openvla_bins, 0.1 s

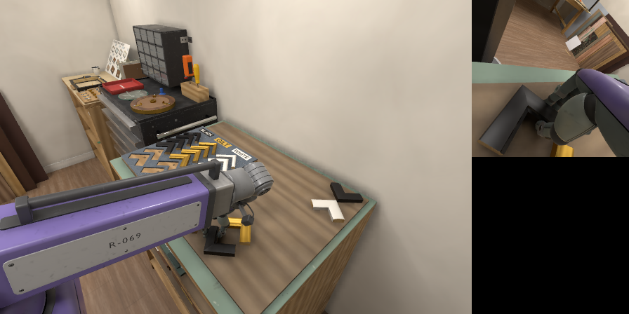R -66 220 672, -2 82 57, -100 -6 5, 25, tips 16 29 124, 22 68 124, 4 68 125, -8 32 78, -19 33 70. Base. Camera 590, 1 -82 -57

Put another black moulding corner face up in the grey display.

128 120 123 128 128 128 27 128 128 128 128 128 128 128 128 128 128 128 128 128 128 128 128 128 128
